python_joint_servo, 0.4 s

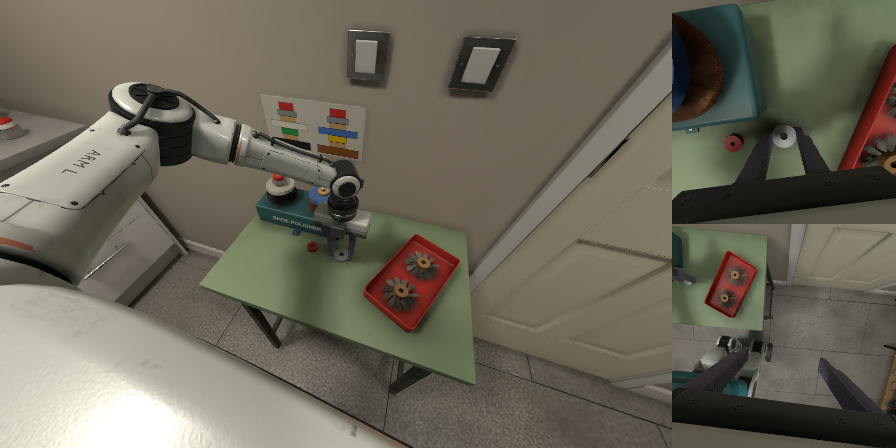R joints 142 67 -104 115 -56 112 -128, 320 -312 373, 0 0 -100, 0 -100 0, 128. L joints 94 28 -120 87 95 -62 61, 492 155 14, 0 0 -100, 7 -100 0, 42. Torso joints 337. Base. Head 22 48. Camera 143 30 545, 62 25 -74, 38 -93 0
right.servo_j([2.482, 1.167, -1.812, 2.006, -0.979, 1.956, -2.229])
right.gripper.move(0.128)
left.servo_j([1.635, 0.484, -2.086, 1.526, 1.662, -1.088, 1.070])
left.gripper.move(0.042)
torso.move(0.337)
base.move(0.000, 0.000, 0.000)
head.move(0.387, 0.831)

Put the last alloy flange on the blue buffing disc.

left.servo_j([1.684, 0.508, -2.057, 1.556, 1.690, -1.142, 1.064])
left.gripper.move(0.032)
